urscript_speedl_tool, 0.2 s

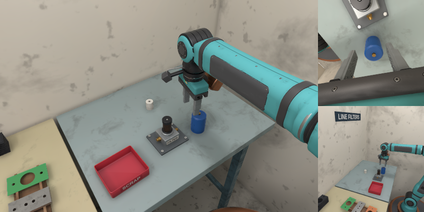R 91 539 591, 0 100 1, -38 -1 92, 59. Camera 674, -2 67 74, 100 3 0

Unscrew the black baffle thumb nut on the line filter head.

speedl(in_tool([0.160, -0.026, -0.020, 0.00, 0.02, 1.50]), a=5)
rq_move(121)
